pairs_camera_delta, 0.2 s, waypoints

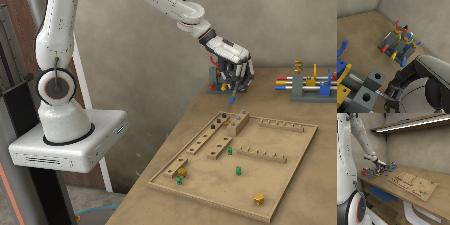R 239 -95 1287, 13 89 44, 94 3 -34, 7, tips 22 53 176, 35 81 179, 11 82 177, -15 61 79, -31 59 72. Base. Camera 541, -13 -90 -42

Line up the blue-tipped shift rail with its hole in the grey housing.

position x=+2 y=-4 z=+7 rotation rx=-0.5 ry=-0.2 rz=-0.6 grip=-7 thumb thumb_x=+7 thumb_y=+39 thumb_z=-18 index index_x=-5 index_y=-22 index_z=-9 middle middle_x=-3 middle_y=-20 middle_z=-10 ring ring_x=+0 ring_y=+1 ring_z=+0 little little_x=+1 little_y=+0 little_z=+0 | base forward=+0 left=+0 turn_left=+0.0
